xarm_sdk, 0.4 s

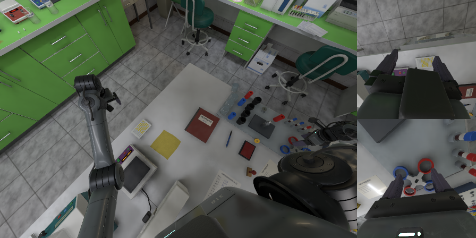R -42 -734 99, 0 -1 -100, 2 -100 1, 72. L 662 145 228, 14 10 -99, 4 -99 -10, 94. Camera 208 -28 813, 31 -18 -93, -50 -86 0
right.set_servo_cartesian([-41.7, -733.8, 98.7, 179.5, 0.0, 1.1])
right.set_gripper_position(656)
left.set_servo_cartesian([662.4, 145.4, 228.2, -174.3, -8.1, 1.4])
left.set_gripper_position(850)

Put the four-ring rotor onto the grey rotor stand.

right.set_servo_cartesian([-89.9, -727.6, 88.3, 179.8, 0.4, 7.2])
left.set_servo_cartesian([662.4, 145.5, 228.0, -174.3, -8.1, 1.4])
